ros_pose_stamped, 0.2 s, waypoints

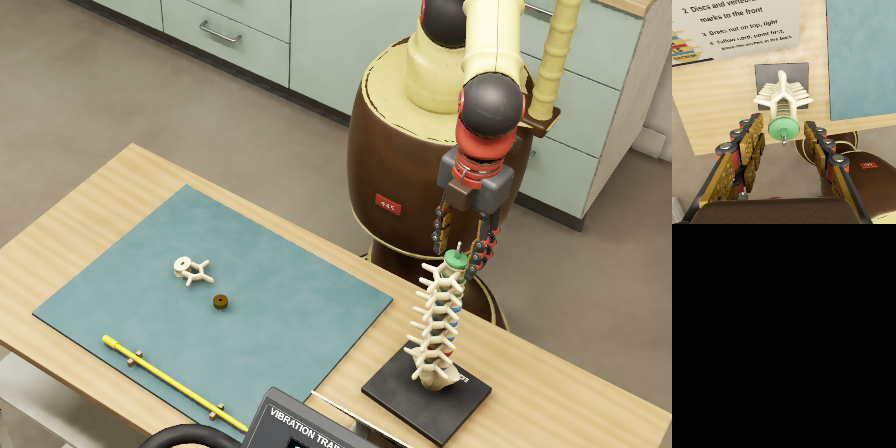R 544 306 346, 0 -1 -100, -8 -100 1, 51. Base. Camera 1500 678 1417, -60 -37 -72, -57 82 5
pose: {position: {x: 0.5440, y: 0.3058, z: 0.3463}, orientation: {x: 0.999, y: -0.042, z: -0.002, w: 0.006}}
gripper: {position: 0.0513}
base: {forward: 0.0000, left: 0.0000, turn_left: 0.000}

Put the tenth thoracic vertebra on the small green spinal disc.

pose: {position: {x: 0.5055, y: 0.3075, z: 0.3606}, orientation: {x: 0.999, y: -0.042, z: 0.000, w: 0.005}}
base: {forward: 0.0006, left: -0.0005, turn_left: 0.000}
